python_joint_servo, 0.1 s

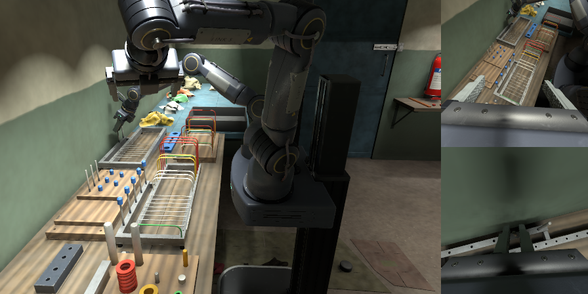R joints 10 56 -8 55 -16 30 3, 744 -375 963, 56 -10 -82, -18 -98 0, 16. L joints 26 -1 -10 77 33 104 -99, 364 349 1308, 28 -71 -64, -93 -37 0, 110. Torso joints 569. Base. Camera 180 951 1445, 4 -92 -39, -100 -4 0
right.servo_j([0.170, 0.980, -0.143, 0.960, -0.276, 0.520, 0.051])
right.gripper.move(0.016)
left.servo_j([0.452, -0.022, -0.173, 1.335, 0.575, 1.822, -1.725])
left.gripper.move(0.110)
torso.move(0.569)
base.move(0.000, 0.000, 0.000)

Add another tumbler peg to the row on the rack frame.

right.servo_j([0.168, 0.975, -0.143, 0.961, -0.276, 0.524, 0.052])
